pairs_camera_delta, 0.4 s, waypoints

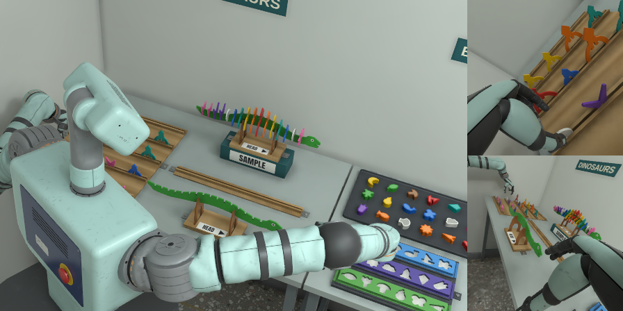R 208 235 1571, -51 64 58, -28 -76 59, 81, tips 13 -10 103, 18 89 104, 3 90 105. L -528 -66 1985, -7 76 65, -39 58 -72, 26, tips 13 -12 105, 13 -65 105, 5 -36 62. Base. Camera 1354, 7 -76 -65

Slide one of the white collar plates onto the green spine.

R: position x=+0 y=+0 z=+0 rotation rx=+0.1 ry=+0.0 rz=+0.0 thumb thumb_x=+0 thumb_y=+0 thumb_z=+0 index index_x=+0 index_y=+0 index_z=+0 | L: position x=-19 y=+9 z=+18 rotation rx=+0.2 ry=-0.2 rz=+0.1 grip=-16 thumb thumb_x=+0 thumb_y=-9 thumb_z=+0 index index_x=+0 index_y=+12 index_z=+0 middle middle_x=+0 middle_y=+0 middle_z=+0 | base forward=+0 left=+0 turn_left=+0.0
